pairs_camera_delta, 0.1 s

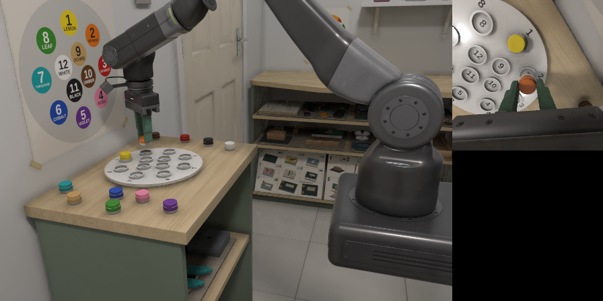R -220 -39 1065, 3 94 34, -60 -26 76, 28. Base. Camera 383, -3 -94 -34

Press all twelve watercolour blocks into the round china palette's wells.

position x=-3 y=+2 z=-2 rotation rx=-0.1 ry=+0.0 rz=+0.0 grip=-28 | base forward=+0 left=+0 turn_left=+0.0
